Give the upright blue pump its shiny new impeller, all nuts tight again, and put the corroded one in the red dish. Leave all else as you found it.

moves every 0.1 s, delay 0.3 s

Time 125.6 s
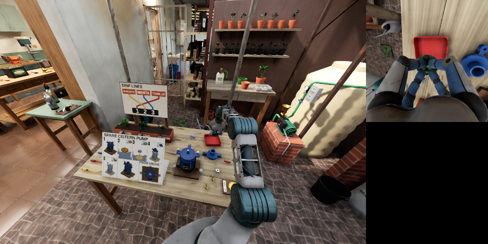C536 R568666439501594534427524436018t500482657i518500657m500519657r482500657e564584348

R501519505i479498488m501481489r519498489
R502530511i479498489m501481490r519498490
R502536515i479498489m501481490r519498490
R501536513i479498489m501481490r519498490
R502532509i479498488m501481490r519498490
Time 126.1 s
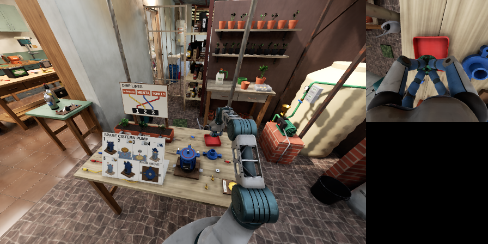C536 R568670440501594534427524436018t500482657i518500657m500519657r482500657e565587349

R501525504i479498488m501481490r519498490
R500517501501500500500i479498488m501481490r519498490
R500508500i479498488m501481490r519498490
Ri479498488m501481489r519498489
Ri479498488m501481489r519498489
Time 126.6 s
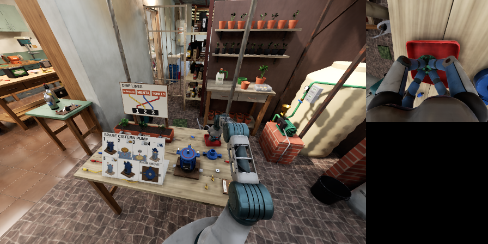C536 R569688446501594533427524436018t500482657i518500657m500519657r482500657e564598357

Ri479498489m501481490r519498490
Rt500510496i484498492m501486493r515498493
Rt500503499i495499498m500495498r505499498
Rt500499500i501500500m500501500r499500500
Rt500497500i503500500m500503500r497500500
